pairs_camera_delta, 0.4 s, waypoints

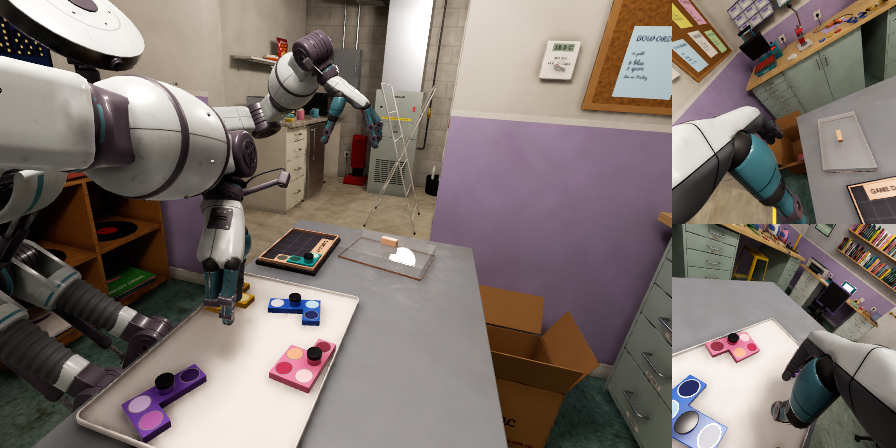R -173 131 571, -5 93 37, 5 37 -93, 24, tips 21 27 153, 22 88 155, 9 54 93. L 39 -237 970, -6 93 36, -100 -7 2, 119, tips 22 14 152, 30 -130 154, 6 -130 154. Camera 412, 6 -93 -36

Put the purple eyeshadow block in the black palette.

R: position x=-54 y=+47 z=-112 rotation rx=-1.7 ry=+17.8 rz=+7.9 grip=+1 thumb thumb_x=+0 thumb_y=+0 thumb_z=+0 index index_x=+0 index_y=+0 index_z=+0 middle middle_x=+0 middle_y=+0 middle_z=+0 | L: position x=+0 y=+0 z=+0 rotation rx=+0.1 ry=+0.0 rz=+0.0
